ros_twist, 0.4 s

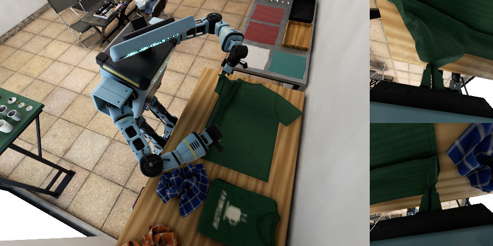R 442 -198 888, -34 0 -94, 1 -100 0, 3. L 425 277 973, -33 -1 -94, 0 -100 1, 4. Base. Camera 577 -593 1852, -24 45 -86, 92 38 -5

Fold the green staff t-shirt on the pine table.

right_twist: {linear: {x: -0.002, y: 0.001, z: -0.001}, angular: {x: 0.00, y: 0.00, z: 0.00}}
right_gripper: {position: 0.001}
left_twist: {linear: {x: -0.004, y: 0.000, z: 0.001}, angular: {x: 0.00, y: 0.00, z: 0.00}}
left_gripper: {position: 0.001}
cmd_vel: {linear: {x: 0.000, y: 0.000}, angular: {z: 0.000}}
